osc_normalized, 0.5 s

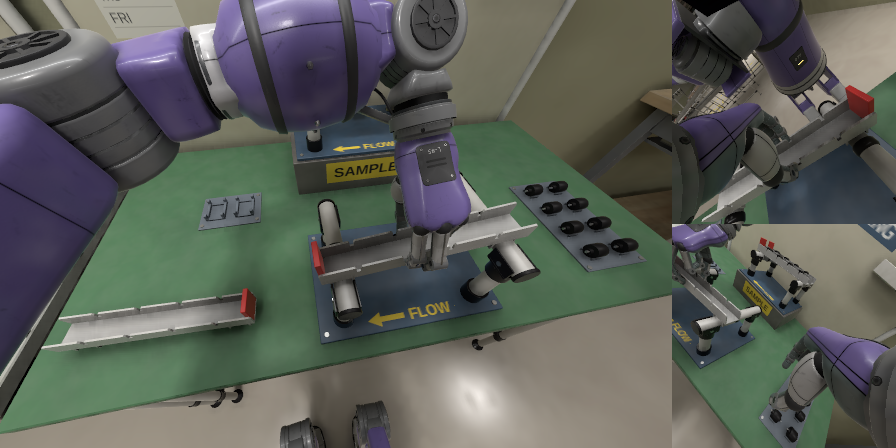R 249 -490 1097, 0 0 -100, 96 29 0, 28, tips 15 17 124, 15 76 126, 6 43 74, -10 40 66. L 315 -148 1017, 0 -12 -99, 100 -2 0, 38, tips 16 -20 124, 24 -74 125, 6 -73 126, -11 -43 55. Base. Head -11 52. Camera 169 -15 1276, 60 -12 -79, -20 -98 0

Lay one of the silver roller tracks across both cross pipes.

[0.000, 0.000, 0.000, 0.000, 0.000, 0.000, 0.42, 0.000, 0.000, 0.000, 0.000, 0.000, 0.000, 0.000, 0.000, 0.000, 0.000, 0.000, 0.000, 0.001, -0.001, 0.101, -0.001, 0.000, -0.009, 0.05, -0.006, 0.148, 0.027, 0.007, -0.087, 0.014, 0.005, -0.080, 0.015, 0.000, 0.000, 0.000, 0.000, 0.000, 0.000, 0.000, 0.000]
